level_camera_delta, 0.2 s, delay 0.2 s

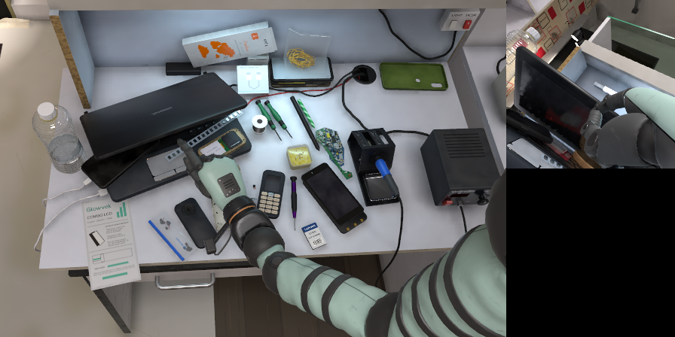R -51 956 518, -40 64 65, -34 -77 55, 0, tips 33 78 95, 26 110 121, 5 41 64, -11 37 59, -27 36 54. Base. Camera 1024, 6 88 48, 100 -7 0

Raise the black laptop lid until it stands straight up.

R489504519t500500500i500500500m500500500r500500500l500500500 B500500500
